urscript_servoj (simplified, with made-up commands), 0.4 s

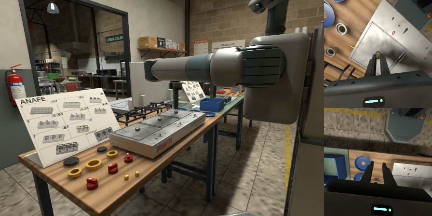R joints 85 74 -72 137 -81 100 -114, 399 -361 170, 0 1 -100, 4 100 1, 32. L joints 89 -6 -88 75 88 -92 125, 582 -168 116, 0 1 -100, -69 72 0, 13. Torso joints 654. Base. Camera 8 813 375, 56 -80 -23, -82 -57 -3
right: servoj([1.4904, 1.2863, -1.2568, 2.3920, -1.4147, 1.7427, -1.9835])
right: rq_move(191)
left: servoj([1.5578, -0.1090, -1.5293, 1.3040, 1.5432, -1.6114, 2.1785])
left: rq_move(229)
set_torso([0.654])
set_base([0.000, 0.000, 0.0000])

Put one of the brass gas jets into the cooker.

left: servoj([1.5385, -0.1095, -1.5396, 1.3031, 1.5266, -1.5975, 2.1781])
left: rq_move(255)
set_base([0.000, 0.000, -0.0002])
